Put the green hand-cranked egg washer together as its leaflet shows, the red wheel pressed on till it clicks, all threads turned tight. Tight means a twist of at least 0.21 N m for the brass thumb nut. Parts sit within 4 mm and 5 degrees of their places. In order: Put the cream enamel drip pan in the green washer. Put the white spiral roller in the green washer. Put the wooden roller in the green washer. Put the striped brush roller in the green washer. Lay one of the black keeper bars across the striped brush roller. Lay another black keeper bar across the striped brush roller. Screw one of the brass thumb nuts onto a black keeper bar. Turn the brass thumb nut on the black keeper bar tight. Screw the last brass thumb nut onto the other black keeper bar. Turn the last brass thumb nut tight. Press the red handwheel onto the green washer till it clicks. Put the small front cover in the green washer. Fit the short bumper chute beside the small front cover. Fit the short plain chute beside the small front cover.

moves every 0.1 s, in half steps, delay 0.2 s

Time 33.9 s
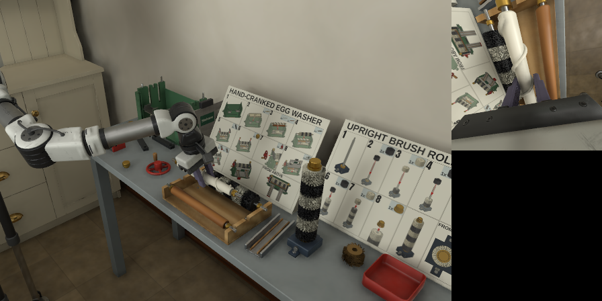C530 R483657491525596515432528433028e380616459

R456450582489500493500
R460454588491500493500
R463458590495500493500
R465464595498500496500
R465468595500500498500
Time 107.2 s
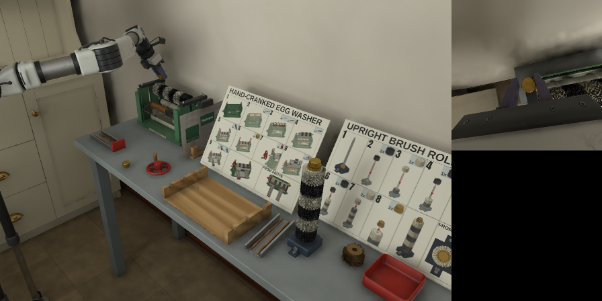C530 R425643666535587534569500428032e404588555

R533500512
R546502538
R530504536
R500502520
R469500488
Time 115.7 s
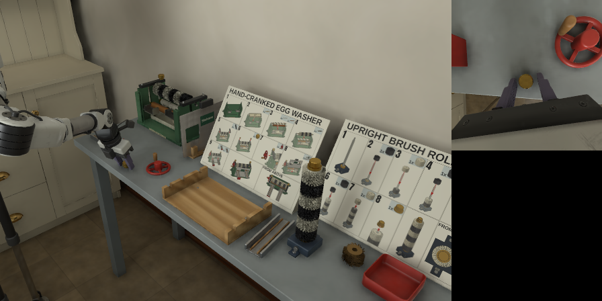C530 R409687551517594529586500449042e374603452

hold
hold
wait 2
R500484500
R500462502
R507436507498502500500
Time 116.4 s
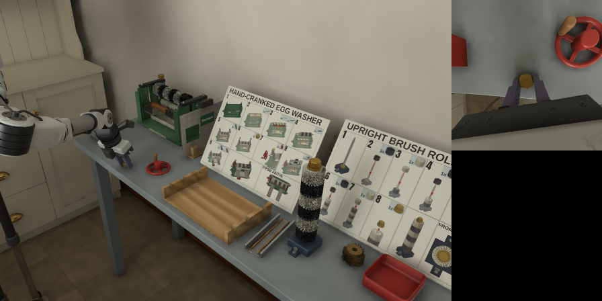C530 R409686551517594529586500449027e374602451

R517414512494506497500
R529408526493508495500
R542414537491508495500
R555422549489508495500
R562430554491508493500
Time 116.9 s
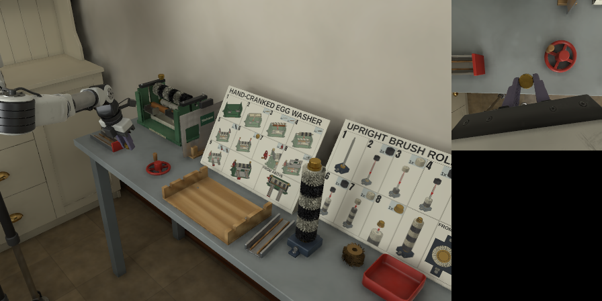C530 R415665556521595523583495444027e380589457

R566436558493508491500
R567442562495510491500
R569448564499508494500
R571452567503508494500
R573454569504508496500
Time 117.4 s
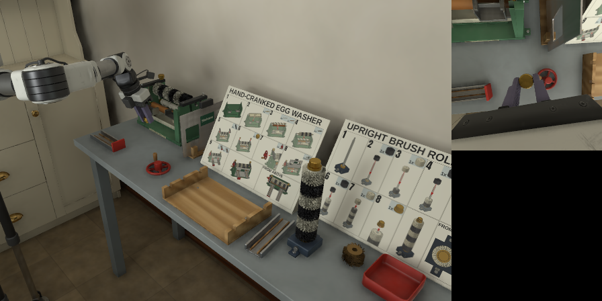C530 R432648573529595515578486439027e394579476

R574458571504506496500
R574464571506506499500
R574468573508506501500
R574474573510506503500
R574478573510506503500
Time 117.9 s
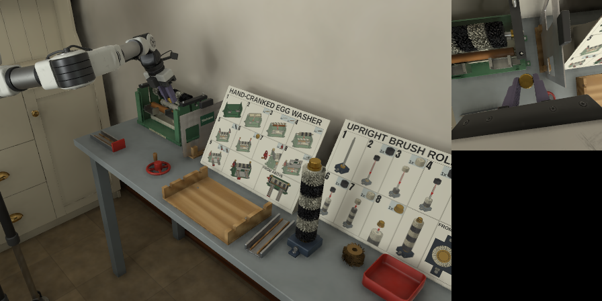C530 R452637592530594518573489433027e404578496

R576484575507506505500
R576492573507506507500
R567504566505506505500
R554516553502504502500
R535522532500502500500
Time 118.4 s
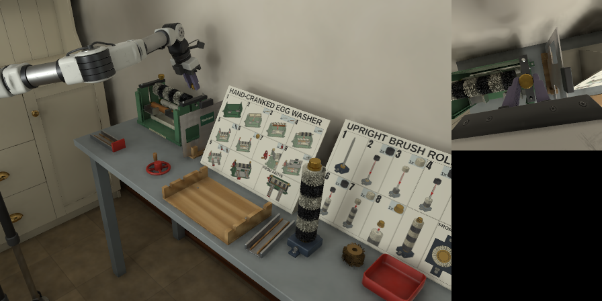C530 R472634612525594523570498429027e409583521

R517520512
R506514501
hold
hold
hold
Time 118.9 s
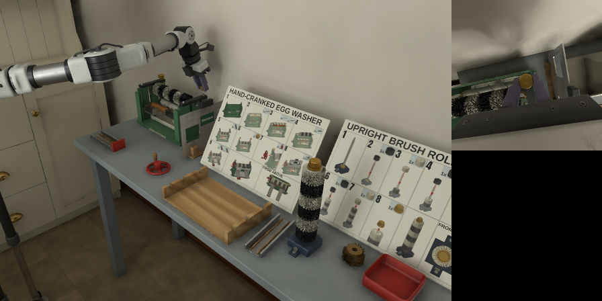C530 R476637617525594523569499428027e410586529

hold
R500502500
R500504502502500502500
R500508502
R500508500
R498508500
R498508500
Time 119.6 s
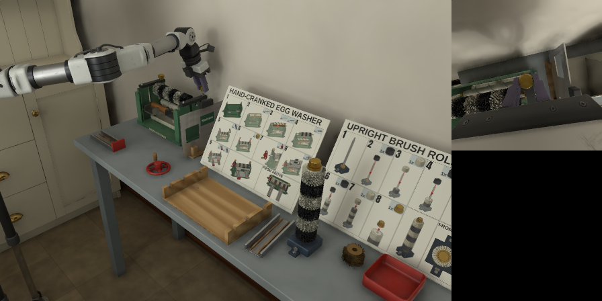C530 R476639617524594523569500428027e410587529

R500510500
R500510500
R500510500
R500508500
R500506500
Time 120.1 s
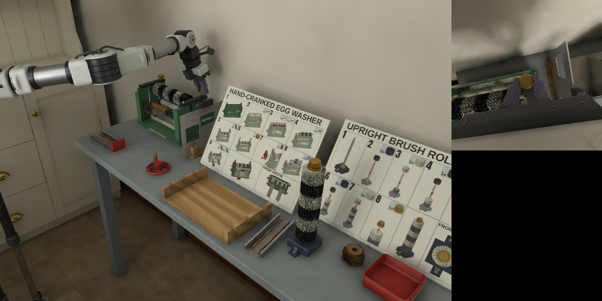C530 R476641617525594523569500428027e410589529

hold
hold
R500502500500500500510
R500502500500500500505
hold
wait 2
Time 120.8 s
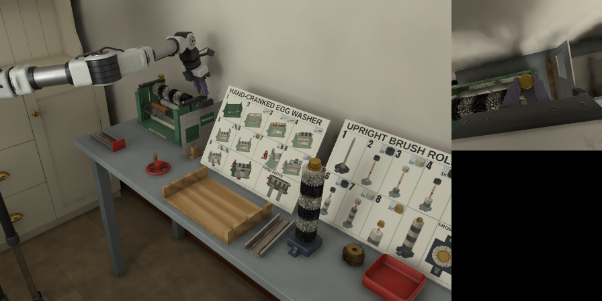C530 R476642617524594523569500428033e410589528

hold
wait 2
R513500512
R522500523
R512502521
R495500507
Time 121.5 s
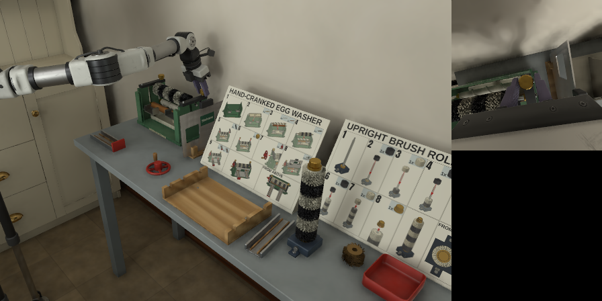C530 R478642618524594523569500428032e410590533

R474498483
R456500463
R470500464
R500498480
R533500512
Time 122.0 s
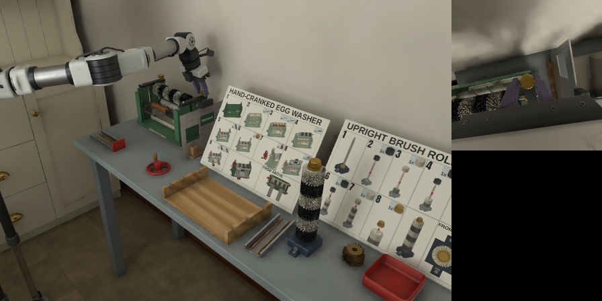C530 R473643615525594523569500428032e410588524

R544502537
R528502535
R500502518500500498500
R469500488
R456498463
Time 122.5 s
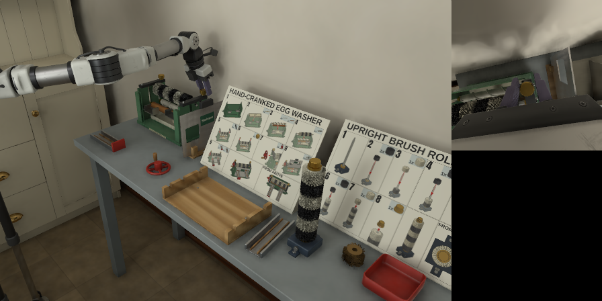C530 R479643620524594523570500428032e410590534

R470498464
R500498480
R533502512
R546502538
R528502535
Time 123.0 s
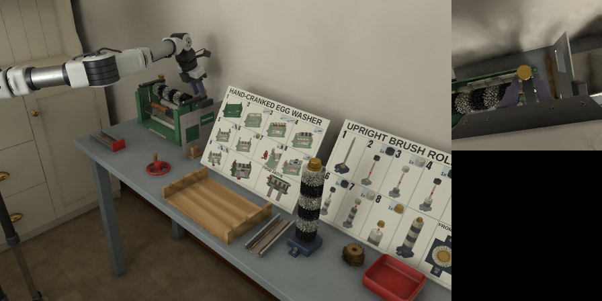C530 R474642614525594524570500428032e410589526

R500502518
R469498488
R456498463
R470498464
R500498480
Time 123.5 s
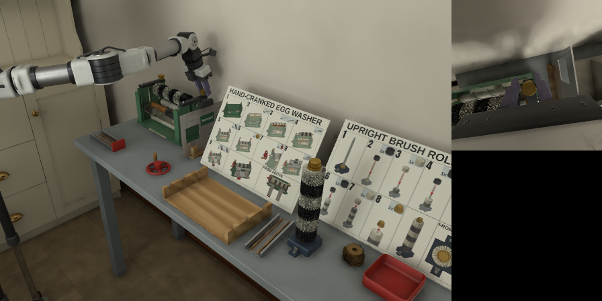C530 R476643617525594523569500428032e410588526

R533500512
R544504537
R530504536
R500502518
R469498488
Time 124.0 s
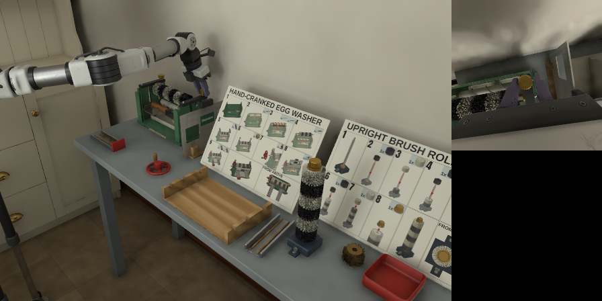C530 R479643619524594524570500429032e410590533

R456496463
R470498464
R500500482
R533502512
R546502538
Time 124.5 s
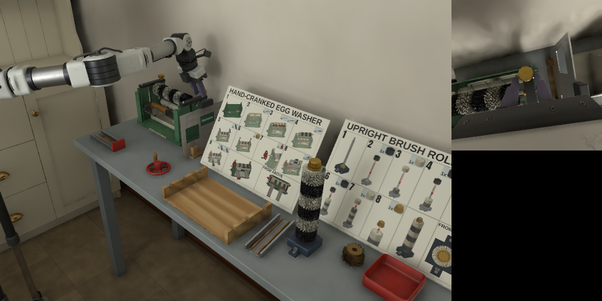C530 R473642614525594524570500428032e410588523

R528502535
R500502518
R469498488
R456496463
R470498464
